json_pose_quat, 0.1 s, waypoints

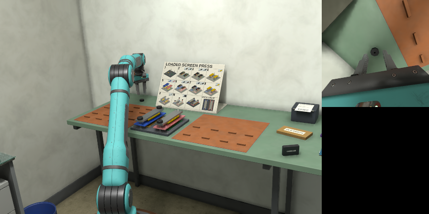R 988 126 66, 0 -1 -100, -77 64 0, 42. Base. Camera -1101 -532 683, 92 23 -32, 22 -97 -7
{"arm": {"position": [0.988, 0.126, 0.066], "rotation": [0.002, 0.426, -0.905, 0.002], "gripper": 0.042}, "base": [0.000, 0.000, 0.000]}

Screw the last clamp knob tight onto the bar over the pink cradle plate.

{"arm": {"position": [1.000, 0.132, 0.037], "rotation": [0.002, 0.453, -0.891, 0.002]}, "base": [0.000, -0.001, 0.000]}
